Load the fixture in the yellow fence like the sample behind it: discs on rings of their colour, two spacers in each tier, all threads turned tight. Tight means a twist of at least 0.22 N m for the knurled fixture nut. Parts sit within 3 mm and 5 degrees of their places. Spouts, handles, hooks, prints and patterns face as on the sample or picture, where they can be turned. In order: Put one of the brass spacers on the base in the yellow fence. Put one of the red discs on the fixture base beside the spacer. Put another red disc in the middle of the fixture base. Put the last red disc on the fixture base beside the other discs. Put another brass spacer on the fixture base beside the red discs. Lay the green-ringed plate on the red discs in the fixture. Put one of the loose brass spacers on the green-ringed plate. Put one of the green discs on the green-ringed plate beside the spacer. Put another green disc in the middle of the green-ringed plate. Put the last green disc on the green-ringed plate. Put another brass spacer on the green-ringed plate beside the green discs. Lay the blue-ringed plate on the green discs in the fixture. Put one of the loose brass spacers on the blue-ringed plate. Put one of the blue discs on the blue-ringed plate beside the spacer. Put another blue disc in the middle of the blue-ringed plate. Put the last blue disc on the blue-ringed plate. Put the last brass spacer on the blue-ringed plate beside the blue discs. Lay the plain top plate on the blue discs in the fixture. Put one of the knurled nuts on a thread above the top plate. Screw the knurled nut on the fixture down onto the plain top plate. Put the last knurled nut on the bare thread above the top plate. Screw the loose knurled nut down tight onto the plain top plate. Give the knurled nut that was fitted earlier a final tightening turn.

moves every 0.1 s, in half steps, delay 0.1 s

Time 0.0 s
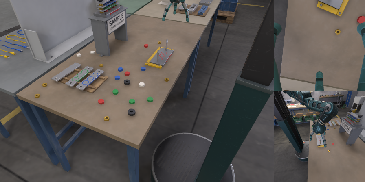C541 R559608559500600500419500559148t500416653i573542653m427542653e555539505

hold
R500506500500492500500t500506500i495497500m505497500
R497518499500478500500t500512500i490494500m510494500
R493526498500464500500t500511500i490494500m510494500
R490528495500460500500t500509500i491495500m509495500
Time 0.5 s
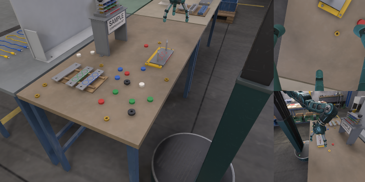C541 R559611559500600500414500551134t500425653i565538653m435538653e555543504

R483518496500458500500t500506500i491495500m509495500
R478504491500458500500t500505500i491495500m509495500
R469490490502458499500t500505500i491495500m509495500
R458486486502460499500t500507500i491495500m509495500
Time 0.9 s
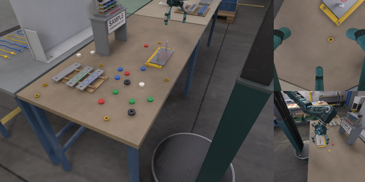C541 R555613558500600500403500523113t500433653i555532653m445532653e552556499

R444486480500460500500t500508500i491495500m509495500
R431486476500460500500t500508500i490494500m510494500
R419484472500458500500t500508500i490494500m510494500
R411484467500458500500t500508500i490494500m510494500
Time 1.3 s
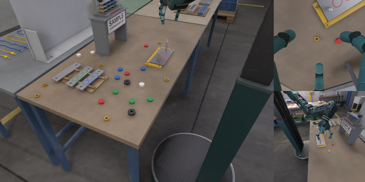C541 R543610554500600500400500494090t500442653i544525653m456525653e547565492

R402486462500460500500t500508500i490494500m510494500
R399486459500460500500t500508500i489494500m511494500
R398482455500460500500t500511500i489494500m511494500
R397478453500458500500t500512500i489493500m511493500
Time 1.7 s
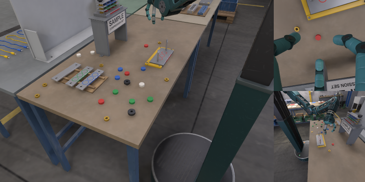C541 R523607546500600500406500465064t500452653i532518653m468518653e537569485

R398472450498458501500t500513500i495497500m505497500
R402468449498460501500t500513499i494497499m506497499
R401464447500460500500t500513499
R403464445500460500500t500504499i493496498m507496498
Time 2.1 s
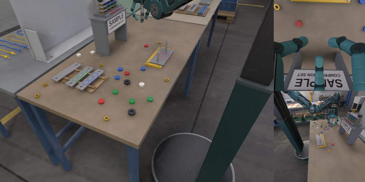C541 R502601536500600500420500440041t500468653i524514653m476514653e527570478

R404466442499458503500t500510496i483490493m517490493
R406470441499458503500t500503500i500500501m500500501
R407474439500460500500t500506499i495497498m505497498
R408476436500460500500t500511497i491495495m509495495
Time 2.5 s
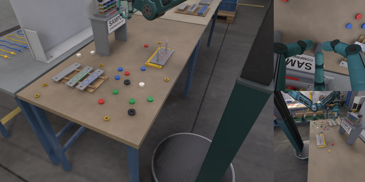C541 R483595524500600500441500419022t500477651i515508650m485508650e517568471

R409478434500458500500t500499502i505503502m495503502
R411482433500458500500
R412484430498460501500t500493503
R414486430499460503500
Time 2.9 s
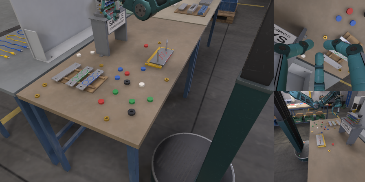C541 R464590510501600500467501405026t500477652i518510652m482510652e508564463

R415488427499458503500t500499500
R417490426501458502500
R418492424500460500500
R419492421500460500500
